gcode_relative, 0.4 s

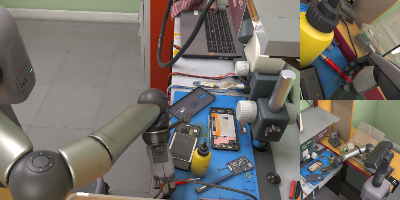R 495 -176 23, 5 -4 -100, 22 -97 5, 21, tips 13 22 104, 20 56 105, 5 55 105, -8 34 55. Camera 487 -531 654, -6 71 -70, 100 9 0

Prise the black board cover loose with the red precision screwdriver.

G91 G1 X-9.8 Y4.0 Z28.4 A1.4 B-3.9 C0.9 S23.3
M100 (thumb) 0.1 5.7 0.7
